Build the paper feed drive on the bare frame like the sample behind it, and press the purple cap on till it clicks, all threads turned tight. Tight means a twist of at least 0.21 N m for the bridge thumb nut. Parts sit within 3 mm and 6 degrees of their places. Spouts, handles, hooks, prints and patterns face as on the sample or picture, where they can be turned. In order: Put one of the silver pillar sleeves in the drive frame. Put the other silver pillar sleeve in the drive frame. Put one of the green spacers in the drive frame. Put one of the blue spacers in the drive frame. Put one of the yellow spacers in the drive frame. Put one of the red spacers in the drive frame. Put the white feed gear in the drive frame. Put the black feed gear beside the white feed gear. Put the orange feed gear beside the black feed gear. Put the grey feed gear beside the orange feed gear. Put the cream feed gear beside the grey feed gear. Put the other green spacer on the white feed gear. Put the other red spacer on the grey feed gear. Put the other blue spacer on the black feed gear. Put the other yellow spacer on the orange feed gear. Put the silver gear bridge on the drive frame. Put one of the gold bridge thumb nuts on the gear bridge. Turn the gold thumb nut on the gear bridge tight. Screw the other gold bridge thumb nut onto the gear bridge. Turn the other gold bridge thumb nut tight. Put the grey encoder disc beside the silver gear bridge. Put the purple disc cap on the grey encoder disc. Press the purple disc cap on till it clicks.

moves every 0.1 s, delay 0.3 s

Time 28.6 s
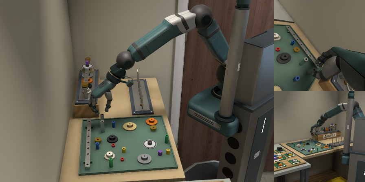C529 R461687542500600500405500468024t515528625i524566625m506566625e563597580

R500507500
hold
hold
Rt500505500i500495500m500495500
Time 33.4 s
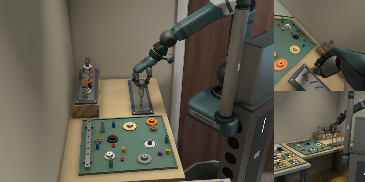C529 R504673573500600500401500483007t516535625i523557625m506558626e612585595

hold
R501506499
R501513498
R501521499
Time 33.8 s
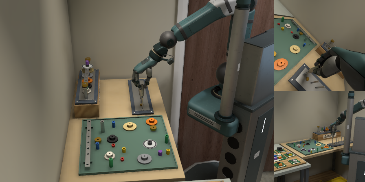C529 R504674573500600500401500483007t516535625i523557625m506558626e611585595

R500526499
R501530500t500509497i500496498
R500529500t500511496i499495498
R500522500t500510497
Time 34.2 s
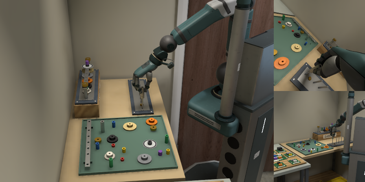C529 R505680573500600500401500483006t515535625i524557625m506557625e609585595

R500515500t500506498i499497499m500497499
R500508500t500502500i500499500m500499500
Rt500499500i500501500m500501500
Rt500497500i500503500m500503500
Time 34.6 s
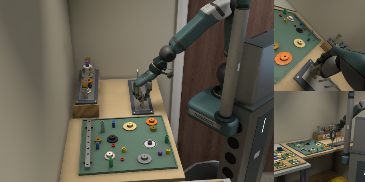C529 R505691573500600500401500483006t515535625i524557625m506557625e602585593

Rt500495500i500505500m500505500
Rt501494500i500507500m500507500
Rt501496499i500505500
Rt500499499i500502500m500503499
